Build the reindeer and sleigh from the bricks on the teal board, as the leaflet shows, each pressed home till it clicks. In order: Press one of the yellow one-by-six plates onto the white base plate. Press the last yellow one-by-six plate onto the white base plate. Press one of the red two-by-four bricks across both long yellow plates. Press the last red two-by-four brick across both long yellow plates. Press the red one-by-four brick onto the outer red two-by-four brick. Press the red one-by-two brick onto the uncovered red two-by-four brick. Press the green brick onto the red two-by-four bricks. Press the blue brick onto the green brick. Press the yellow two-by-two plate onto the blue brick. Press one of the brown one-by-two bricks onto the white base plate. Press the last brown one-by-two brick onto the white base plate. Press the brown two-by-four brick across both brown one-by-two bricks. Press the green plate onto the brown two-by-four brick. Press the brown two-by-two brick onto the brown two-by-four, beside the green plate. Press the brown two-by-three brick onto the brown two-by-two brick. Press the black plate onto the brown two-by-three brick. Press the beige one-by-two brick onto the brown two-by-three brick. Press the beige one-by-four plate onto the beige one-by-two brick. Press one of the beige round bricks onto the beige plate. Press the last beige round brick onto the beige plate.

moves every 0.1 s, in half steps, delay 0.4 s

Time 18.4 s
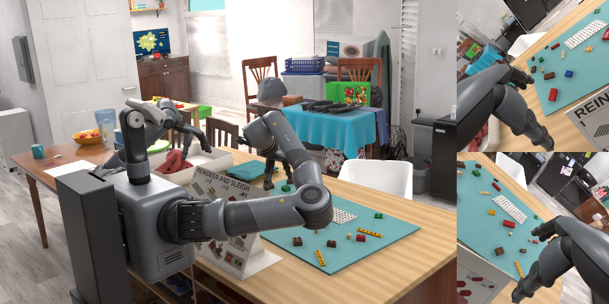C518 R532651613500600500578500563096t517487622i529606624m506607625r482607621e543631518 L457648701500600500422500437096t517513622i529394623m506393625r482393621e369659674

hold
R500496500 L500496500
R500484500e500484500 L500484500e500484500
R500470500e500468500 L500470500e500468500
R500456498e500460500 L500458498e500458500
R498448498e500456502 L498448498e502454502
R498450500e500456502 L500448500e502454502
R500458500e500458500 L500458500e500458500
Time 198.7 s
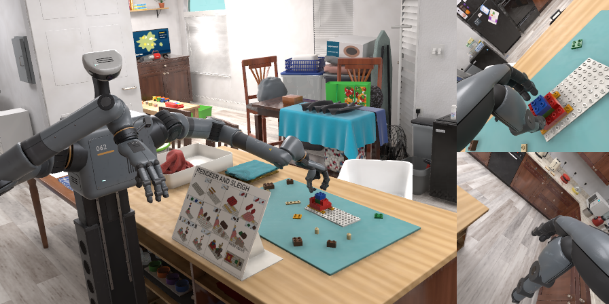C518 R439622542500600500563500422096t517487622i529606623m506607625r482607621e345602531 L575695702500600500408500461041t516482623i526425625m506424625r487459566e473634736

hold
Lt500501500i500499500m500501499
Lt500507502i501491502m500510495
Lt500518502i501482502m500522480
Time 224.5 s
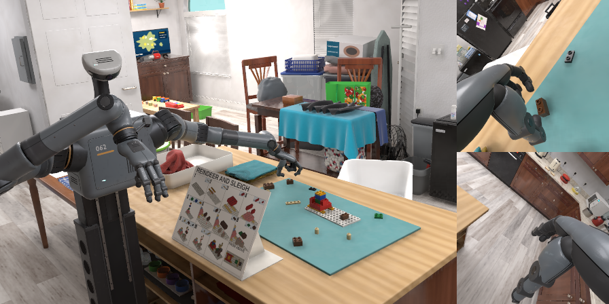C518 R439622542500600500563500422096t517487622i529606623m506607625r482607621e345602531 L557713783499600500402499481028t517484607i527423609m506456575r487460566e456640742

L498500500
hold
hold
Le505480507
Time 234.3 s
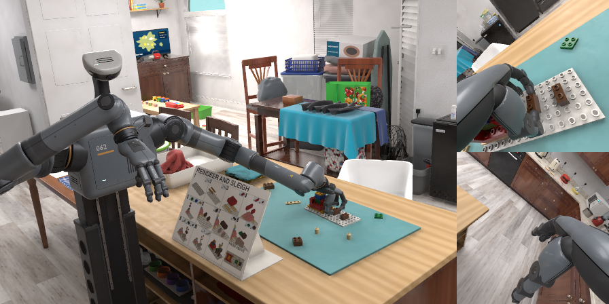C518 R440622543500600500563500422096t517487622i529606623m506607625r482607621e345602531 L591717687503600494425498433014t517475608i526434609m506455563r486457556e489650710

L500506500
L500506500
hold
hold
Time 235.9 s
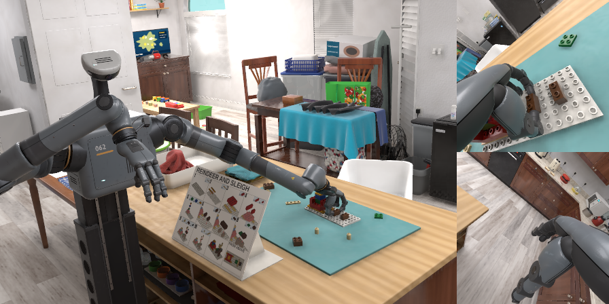C518 R439622542500600500563500422096t517487622i529606623m506607625r482607621e345602531 L592718686501600499425500433014t517475607i526434609m506455563r486457556e490651707

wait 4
L500508502t501492498i499509496
L500502502t500499500i500501500
Lt500501500i500499500
L500498502t500502500i500498500
L500482502502500502500t500503501i500498500
L500462502t500503501i500498500
L493440505502502502500t500506500i500495500m500501504r500501504
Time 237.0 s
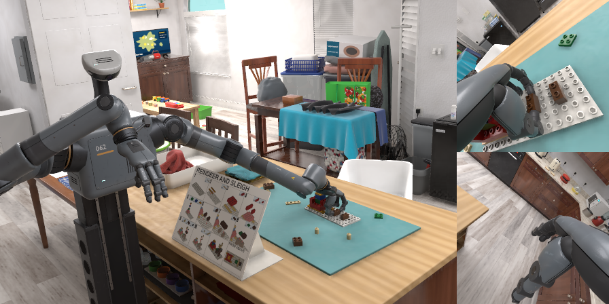C518 R439622542500600500563500422096t517487622i529606623m506607625r482607621e345602531 L591718686501600499425500433016t517476608i526432609m506455563r486457556e490651707

L483428510502506502500t500503499m500500506r500503506
L487450509m500500506r500502507
Lm500500506r500501505
Lm500500505r500500504
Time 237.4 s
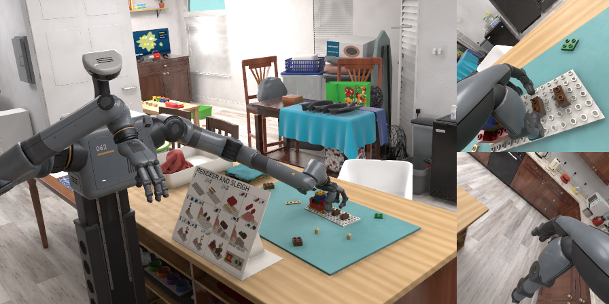C518 R440622542500600500563500422096t517487622i529606623m506607625r482607621e345602531 L591710687500600500425500434021t517480608i526429609m506456564r486457557e490648710

L502502498m500500504
hold
Lr500500501
hold
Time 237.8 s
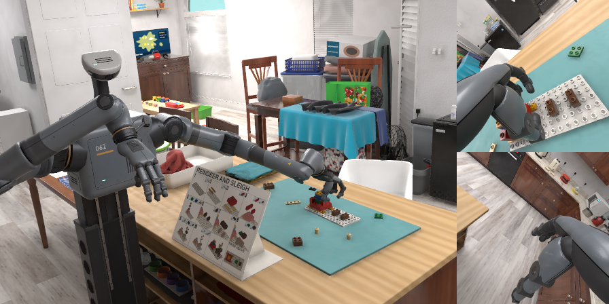C518 R439622543500600500563500422096t517487622i529606623m506607625r482607621e345602531 L589704688499600500424500435024t517482608i526426609m506456572r487460564e489645714

L498498500
hold
hold
hold
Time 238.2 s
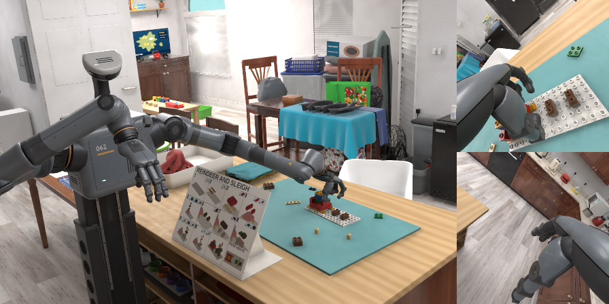C518 R440622542500600500563500422096t517487622i529606623m506607625r482607621e345602531 L589704688499600500424500435024t517482608i526426609m506456575r487460566e489645714

hold
Lt500500501i500499502m500500501
Lt500504508i500492510m500499512
Lt500515514i501480514m500490531
Lt500526513i502475511m500462545
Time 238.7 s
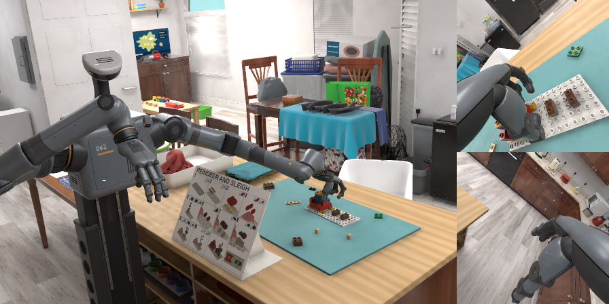C518 R440622542500600500563500422096t517487622i529606623m506607625r482607621e345602531 L589704688499600500424500435024t517482608i526426609m506456575r487460567e489645714

Lt500524506i502482504m500441535
Lm500457516
Lt500507498i500496499m500476501
Li500496499m500489499
hold
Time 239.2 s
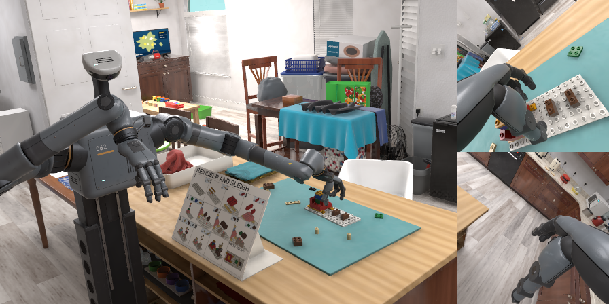C518 R440622542500600500563500422096t517487622i529606623m506607625r482607621e345602531 L589704688499600500424500435069t517502624i528401625m506433618r487460567e489645714

hold
hold
L500482502498500498500t500490502i499507502m500503500
L496464504t500485502i499513501m500509500
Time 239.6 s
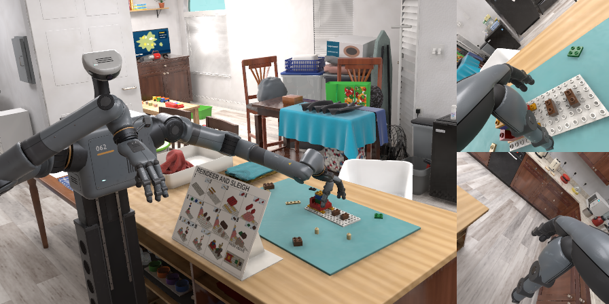C518 R440622542500600500563500422096t517487622i529606623m506607625r482607621e345602531 L589704688499600500424500435096t516513622i529394623m506395625r487460567e489645714

L481454512500504500500t500483501i499515501m500512500e489472535
L463452525500508500500t500487500i499511500m500512500
L442464541500510500500t500488500i499511500m500512500
L425480553500512502500t500491500i499511500m500512500
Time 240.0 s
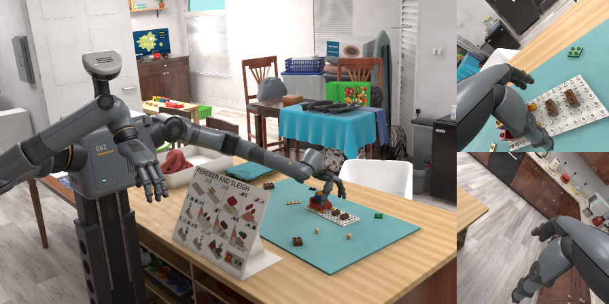C518 R440622542500600500563500422096t517487622i529606623m506607625r482607621e345602531 L589701688500600500424500435095t517508623i529398625m506395625r487460567e489644716

L416490558500514502500t500493500i499509500m500512500
L414496560500516500500t500496500m500505500
L416500560500514500500m500505500e404490559
L416502558500514502500t500498500i500502500m500501500e403492549
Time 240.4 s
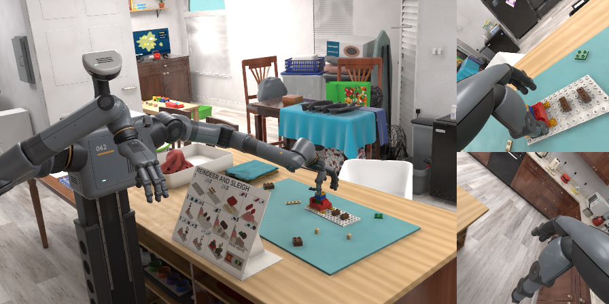C518 R440622542500600501563500422096t517487622i529606623m506607625r482607621e345602531 L579693695500600500420500440060t517490623i527415625m506411625r487460567e478638730

L416504558500514502500t501493499i500504499m500504499r500500498e390518534
L414506560500514502500t500499500i500501500m500501500r500500501e380548512
L416510560500514502500t500502500i500499500m500501500r500500501e378558494
L416514558500514502500r500500501e379556480
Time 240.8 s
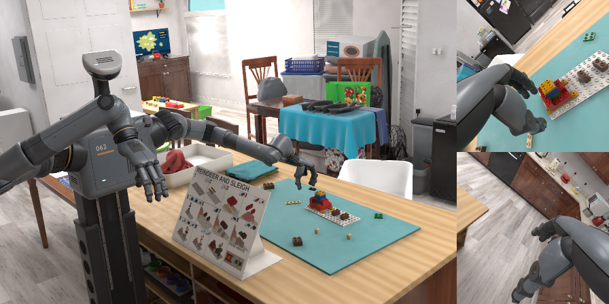C518 R440622543500600501563500422096t517487622i529606623m506607625r482607621e345602531 L560692708501600500413500450047t517485623i526422625m506420625r487460567e457636744

L416518558502514500500e384548469
L416524556502514500500e392544457
L420530555500514502500e403542448
L427534549500514502500e419534446
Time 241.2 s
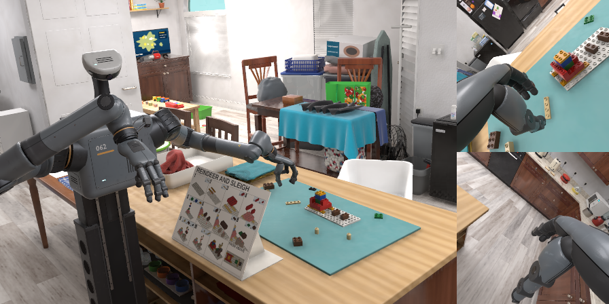C518 R440622543500600500563500422096t517487622i529606623m506607625r482607621e345602531 L544693719500600499409500459043t517482623i526424625m506422624r487460567e437645744

L442538539500512502500e438516460
L457540530500508502500e458498480
L474538518500506500500
L489532509500504500500
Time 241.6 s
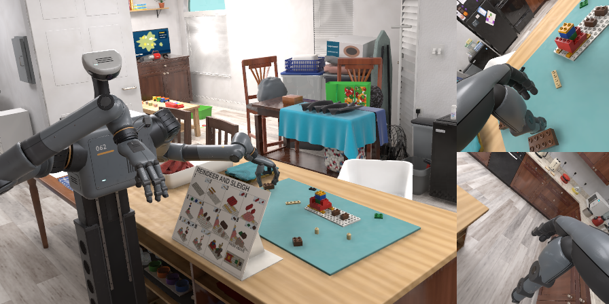C518 R439622542500600500563500422096t517487622i529606623m506607625r482607621e345602531 L526698731500600500405500469045t517484623i526423625m506422624r487460567e412655735

L496518502
hold
hold
hold
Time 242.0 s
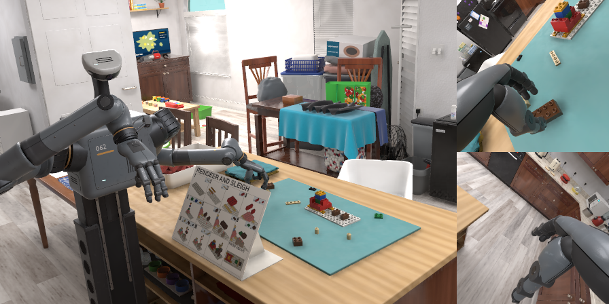C518 R440622542500600500563500422096t517487622i529606623m506607625r482607621e345602531 L516706738500600500403500476046t517484623i526423625m506422624r487460567e402656729

hold
hold
L502500500
hold
hold
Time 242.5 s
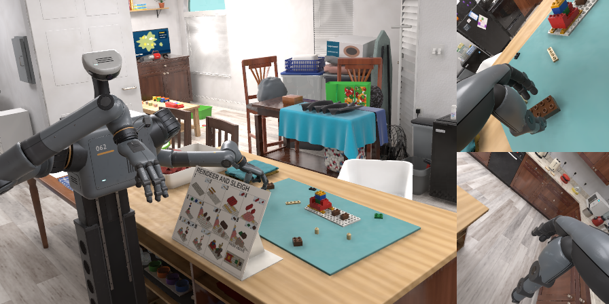C518 R440622542500600500563500422096t517487622i529606623m506607625r482607621e344602531 L515708738500600500403500477046t517484623i526423625m506422624r487460567e401657728

hold
L502516500
L502532500502502500500
L502534500
L500528500
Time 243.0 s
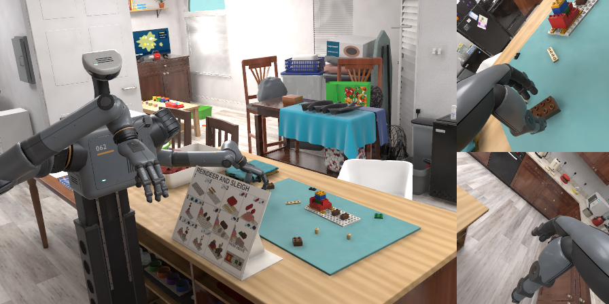C518 R440622542500600500563500422096t517487622i529606623m506607625r482607621e344602531 L515708738500600500403500477046t517484623i526423625m506422624r487460567e402657729

L500516500
hold
hold
Lt500497500i500503500m500503500
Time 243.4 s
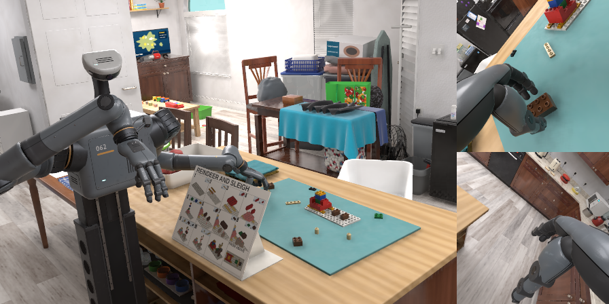C518 R440622542500600500563500422096t517487622i529606623m506607625r482607621e344602531 L516715738500600500403500477046t517484623i526423625m506422624r487460567e403659727

Lt500495500i500505500m500505500
Lt500495500i500505500
Lt500496500i500505500m500505500
Lt500496500i500505500m500505500
Li500505500m500505500
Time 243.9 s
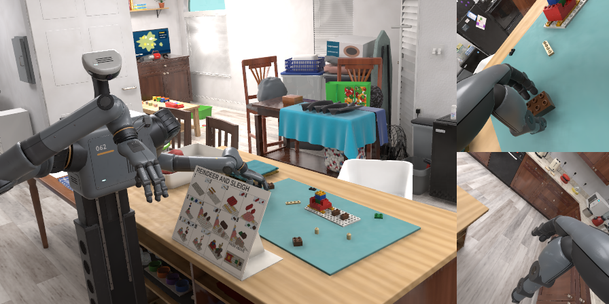C518 R440622542500600500563500422096t517487622i529606623m506607625r482607621e345602531 L516715738500600500403500478044t517484623i526423625m506423624r487460567e403659727

Lt500497500i500505500m500505500
L500498500t500501500i500501500m500505500
L500488500t500496499i500503499m500502499
L502476498t501484497i499507498m500505498r500500497
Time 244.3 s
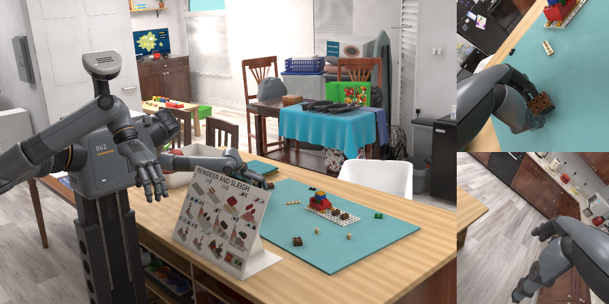C518 R440622542500600500563500422096t517487622i529606623m506607625r482607621e345602531 L516715738500600500403500477031t517478623i526431625m506430624r487460567e403659727

L515462491498496500500t502473493i499512497m500509496
L532452483498492500500t503471491i499514496m500512495r500500497
L551450471500490500500t503472491i499516496m500514495r500500497
L564452464500486502500i499516495r500500497
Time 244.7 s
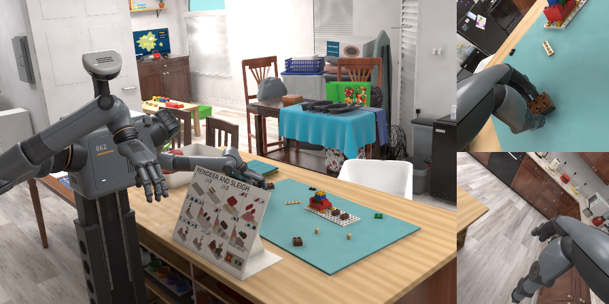C518 R440622542500600500563500422096t517487622i529606623m506607625r482607621e345602531 L516714738500600500403500477028t517478623i525433625m506433624r487460567e402658727

L572456461500484500500r500500497
L574460459502486500500t504472491r500500497
L572466459500486500500
L568470460500486500500r500499497
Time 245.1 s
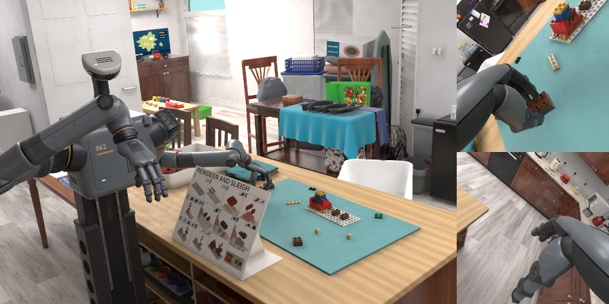C518 R439622543500600500563500422096t517487622i529606623m506607625r482607621e345602531 L522705734500600500404500473026t516475623i525433625m506433624r487460563e409660729

L558482465500488500500e571506493
L547492472500492498500e555504493
L532504481500494498500r500499499
L517510490502496500500
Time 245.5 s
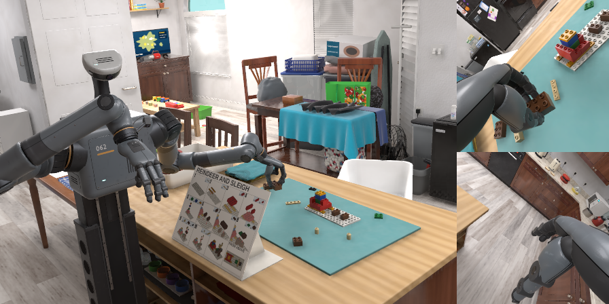C518 R440622542500600500563500422096t517487622i529606623m506607625r482607621e344602531 L540695725500600499408499460026t516476624i525434625m506434624r487460559e432666729

L507508495
hold
hold
hold
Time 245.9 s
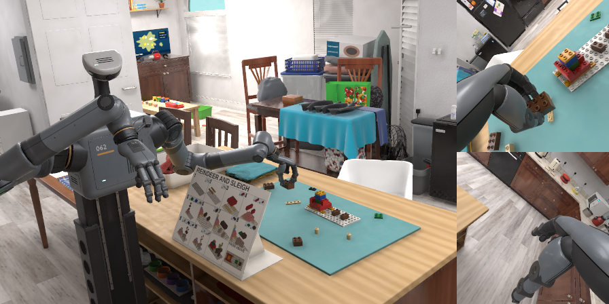C518 R440622542500600500563500422096t517487622i529606623m506607625r482607621e344602531 L549694720500600499411500455026t517476624i525434625m506434624r487458557e440667728

Le498484516
Le498456542
L500498500e503436557
L500498502498500498500e504426559
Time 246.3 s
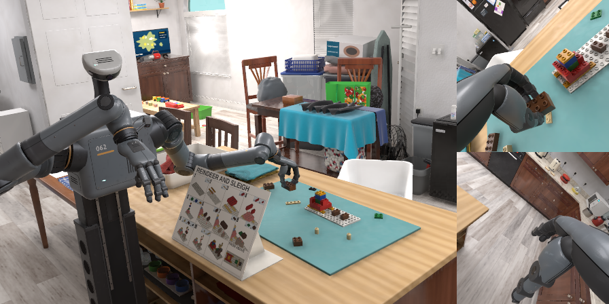C518 R440622542500600500563500422096t517487622i529606623m506607625r482607621e345602531 L550695719500600500411500454026t517476624i525434625m506434624r487458557e442667727

Le509422553
L500498500e514418546
L502498498e517422536
Le512448521
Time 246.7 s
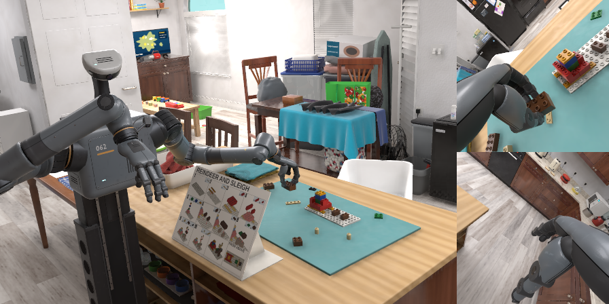C518 R440622543500600500563500422096t517487622i529606623m506607625r482607621e344602531 L550695719500600500411500454026t517476624i525434625m506434624r487458557e442655738

L500500500
hold
hold
L505486494e505514492
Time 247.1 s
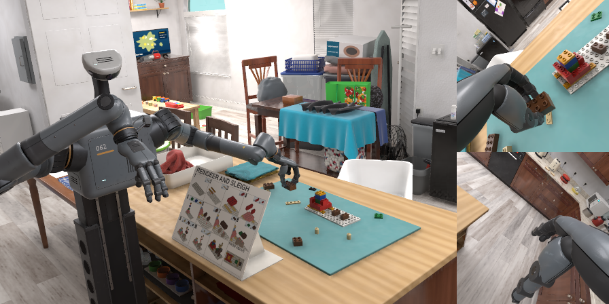C518 R440622542500600500563500422096t517487622i529606623m506607625r482607621e344602531 L550695719500600500411500454026t517476624i525434625m506434624r487458557e445639746

L513472487502498500500e513524487
L531468473e538518484
L553472455500498500500e564506480
L568484440500496502500
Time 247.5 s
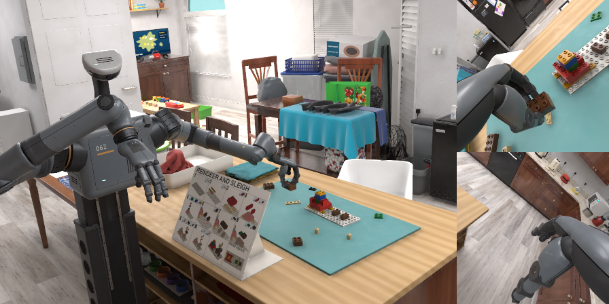C518 R440622542500600500563500422096t517487622i529606623m506607625r482607621e345602531 L550695719500600500411500454026t517476624i525434625m506434624r487458557e445639746

L579494431500496502500
L581500430500496500500
L581506430500496498500
L579516431500496498500e582498438
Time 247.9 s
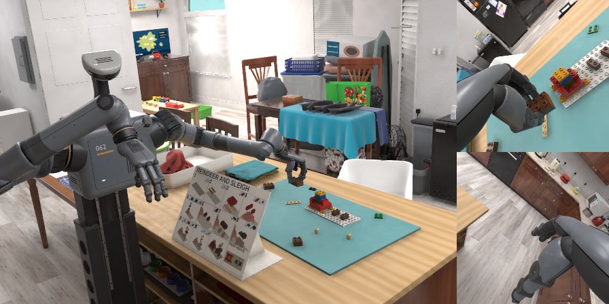C518 R439622543500600500563500422096t517487622i529606623m506607625r482607621e345602531 L561688710499600500412499452026t517476624i525434625m506434624r487458557e458643740

L577524433500496498500e575500431
L575532435500496498500
L566542440
L549550454498498498500
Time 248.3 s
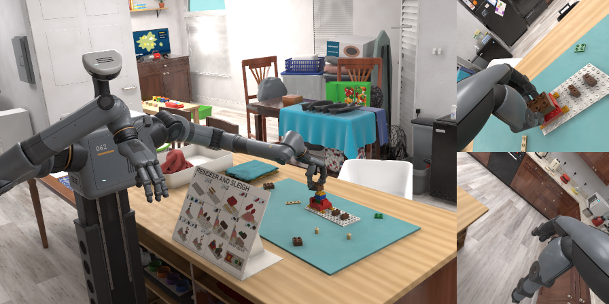C518 R440622542500600500563500422096t517487622i529606623m506607625r482607621e344602531 L579690694499600500414499449026t517476624i525434625m506434624r487458557e478643728

L529554471
L511548487500500498500
L500536496
L498520500
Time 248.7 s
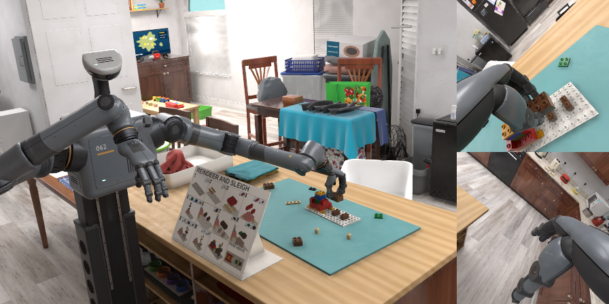C518 R440622542500600500563500422096t517487622i529606623m506607625r482607621e344602531 L594698682499600500415499447026t517476624i525434625m506434624r487458557e491646711

L498508500
L498502500
hold
hold
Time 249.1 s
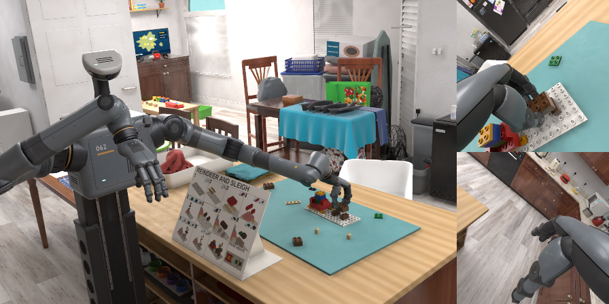C518 R440622543500600500563500422096t517487622i529606623m506607625r482607621e344602531 L595706680500600500415500447026t517476624i525434625m506434624r487458557e492649706

hold
L500504500
L502510500500498500500
L502510500t505471490r500499500
L500508500
L500508500
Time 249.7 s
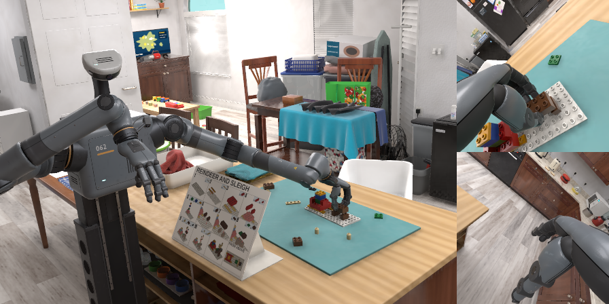C518 R440622542500600500563500422096t517487622i529606623m506607625r482607621e345602531 L595706680500600500415500447026t517476624i525434625m506434624r487458557e492649706

L500512500
L500516500
L500522500
L500526500
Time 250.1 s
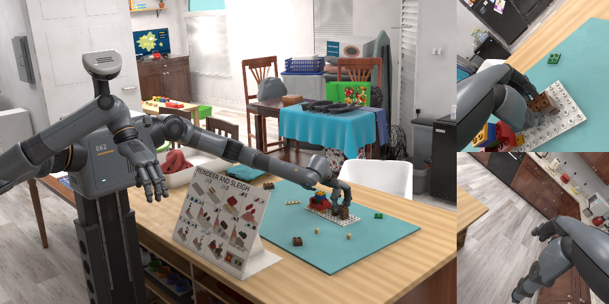C518 R440622542500600500563500422096t517487622i529606623m506607625r482607621e345602531 L596708680500600500416500446025t517476623i525434625m506434624r486457557e492650705

L500524500
L498526500
L498524500
L500518500
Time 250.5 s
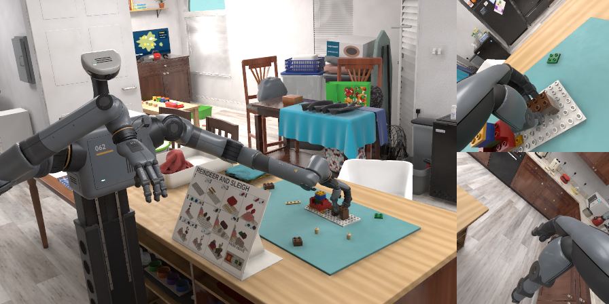C518 R439622542500600500563500422096t517487622i529606623m506607625r482607621e344602531 L596709680501600500416501446025t517476623i525434625m506434624r486457557e492650704

L500512500
L500506500
L500500500
hold
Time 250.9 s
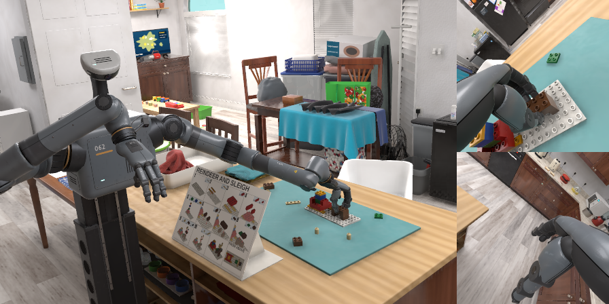C518 R439622542500600500563500422096t517487622i529606623m506607625r482607621e344602531 L596709680501600500416501446025t517476623i525434625m506434624r486457557e492651704

L500500500
hold
hold
Lt502485497i499508498m500507498
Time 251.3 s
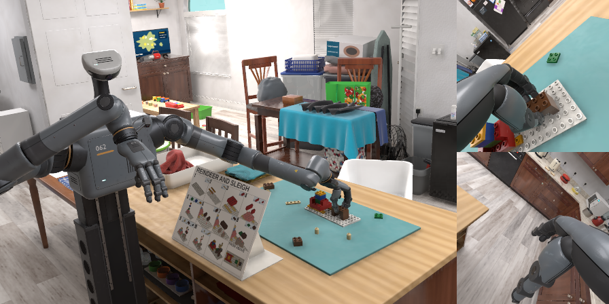C518 R440622542500600500563500422096t517487622i529606623m506607625r482607621e345602531 L596709680500600500416500446025t517476623i525434625m506434624r486457557e492650705

Lt500499500i500501500m500501500
Lt500501500i500499500m500499500
Lt500501500i500498500m500498500
Lt500501500i500498500m500498500
Lt500502500i500498500m500497500
Lt500506500i501494500m500494500r500501504
Lt500504500r500502506
Lt500502500r500502507
Lt500499500r500501505
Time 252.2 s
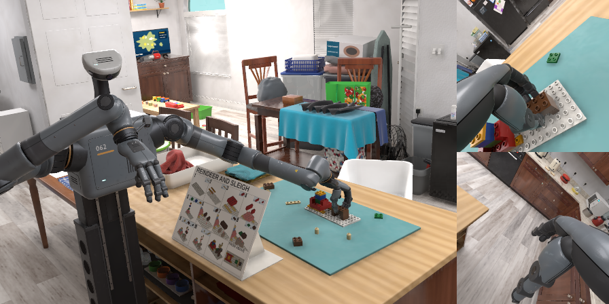C518 R440622542500600500563500422096t517487622i529606623m506607625r482607621e344602531 L596709680500600500416500446031t517479624i526431625m506431625r486457557e492650705

Lr500501504
L500498500
L500490500
L500476500
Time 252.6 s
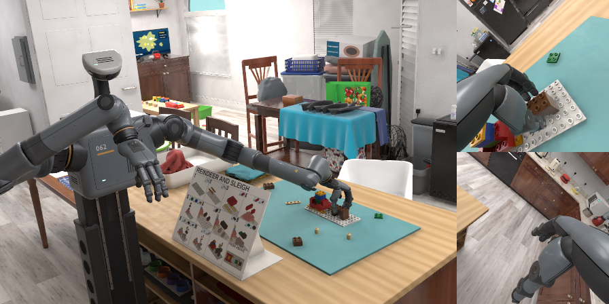C518 R440622542500600500563500422096t517487622i529606623m506607625r482607621e344602531 L596709680500600500416500446041t517483624i526426625m506425625r487459562e492650705

L499460510498506500500e499478526
L497448526498514500500
L495448548500522500500
L495456572500530502500
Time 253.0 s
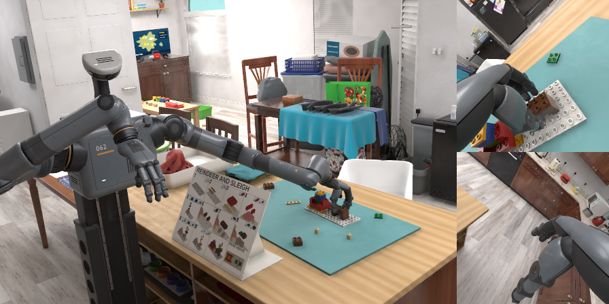C518 R440622542500600500563500422096t517487622i529606623m506607625r482607621e345602531 L596707680500600500416500446040t517482624i526425625m506425625r487460566e492650706

L496468584500532502500
L495478588500532500500
L493490588500534500500
L493498588500534500500
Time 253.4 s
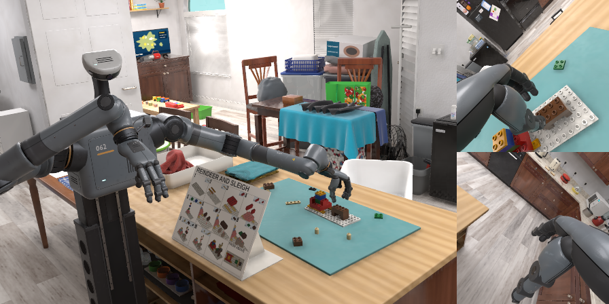C518 R440622542500600501563500422096t517487622i529606623m506607625r482607621e344602531 L595697688500600500409500458040t517482624i526425625m506425625r487460566e488642718

L495504588500532500500
L494514584500532500500
L495524576500528500500
L496530560500524500500
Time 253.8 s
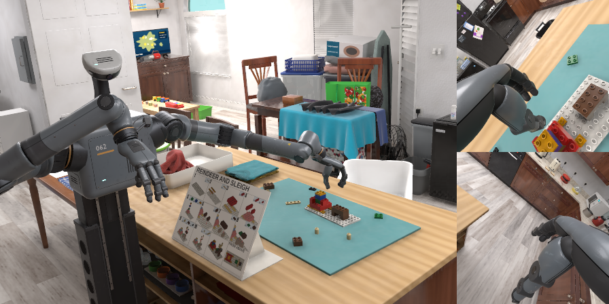C518 R440622542500600501563500422096t517487622i529606623m506607625r482607621e344602531 L594693707500600500402500483040t517482624i526425625m506425625r487460566e481637728

L496530538500518500500
L498530518500512500500
L499520506502506500500
L498508502
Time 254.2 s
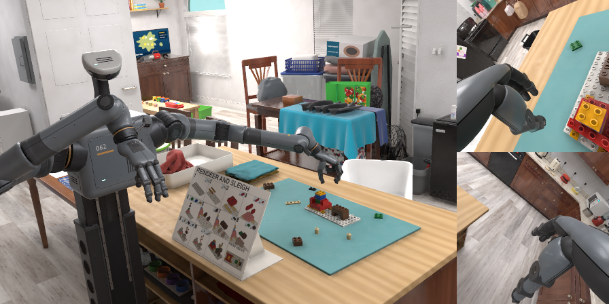C518 R440622543500600500563500422096t517487622i529606623m506607625r482607621e344602531 L593696723500600500400500503040t517482624i526425625m506425625r487460566e480636730

hold
hold
L500500500
B503500500
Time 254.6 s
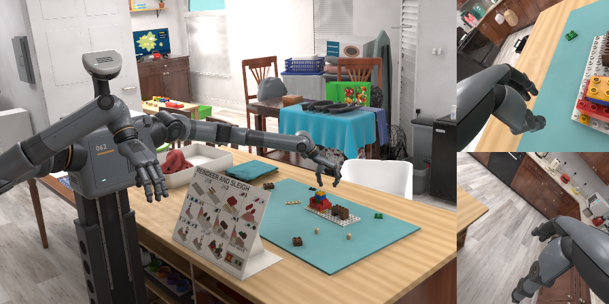C518 R440622542500600500563500422096t517487622i529606623m506607625r482607621e344602531 L593702729500600500401500513040t517482624i526425625m506425625r487460566e481638728

B512500500
B524500500
B537500499
B547500498
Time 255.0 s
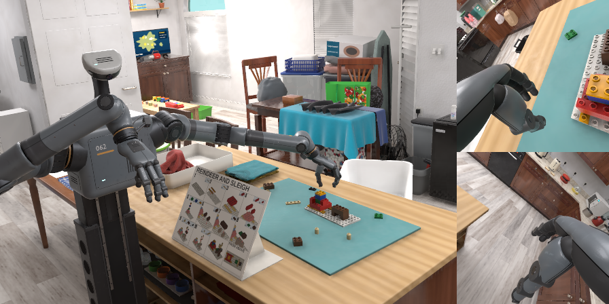C518 R439622542500600500563500422096t517487622i529606623m506607625r482607621e344602531 L592702729500600500401500513040t517482624i526425625m506425625r487460566e481638728

B555500498
B559500498
B561500499
B561500499
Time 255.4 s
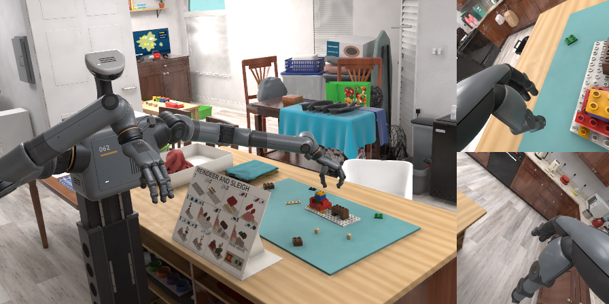C518 R447621534500600500563500422096t517487622i529606623m506607625r482607621e355602519 L600702720500600500401500513040t517482624i526425625m506425625r487460566e490638717

B557500500
B551500500
B542500500
B531500500
